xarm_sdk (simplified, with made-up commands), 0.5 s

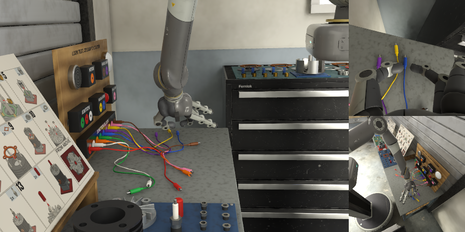R 572 -179 39, 9 -66 -75, -96 -27 12, 15, tips 0 -20 158, 30 123 159, 0 18 160, -30 125 157. Base. Camera 275 1131 411, 22 -94 -24, -97 -22 -3
arm.set_servo_cartesian([572.4, -179.1, 38.9, 171.0, -40.6, -68.6])
arm.set_gripper_position(84)
arm.move_thumb(0.0, -20.3, 158.1)
arm.move_index(30.3, 122.8, 158.8)
arm.move_middle(0.0, 18.0, 159.8)
arm.move_ring(-30.3, 124.7, 156.9)
base.move(0.0, 0.0, 0.0)

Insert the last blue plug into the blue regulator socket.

arm.set_servo_cartesian([576.1, -192.2, 15.0, 171.2, -40.6, -68.7])
arm.set_gripper_position(82)
arm.move_thumb(0.0, -19.3, 158.1)
arm.move_index(30.3, 125.4, 156.7)
arm.move_middle(0.0, 17.7, 160.3)
arm.move_ring(-30.3, 124.3, 157.7)
base.move(0.2, 0.0, 0.0)
